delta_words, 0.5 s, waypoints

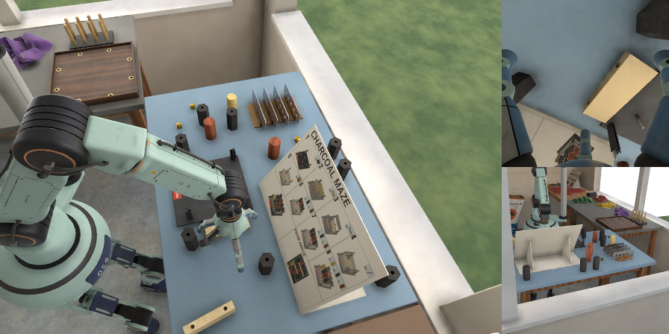R -41 882 330, 0 100 -7, -29 7 96, 142, tips 0 -95 139, 82 48 138, -82 47 138. Base. Camera 932, 1 84 55, 100 -1 0

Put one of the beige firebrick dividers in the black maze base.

R left 2 down 28t500500500i500500500m500500500
